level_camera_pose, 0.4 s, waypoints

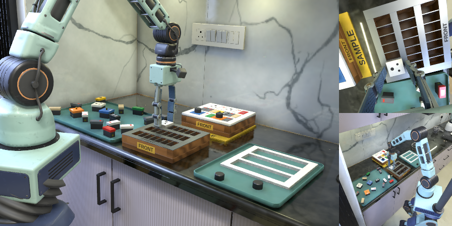R -6 357 1153, 0 100 -1, -62 -1 -79, 56. Base. Camera 421, 1 28 96, 100 -3 0
R499589538500600499438499421056 B500500500

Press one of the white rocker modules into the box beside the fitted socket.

R498585538500600499436500423056
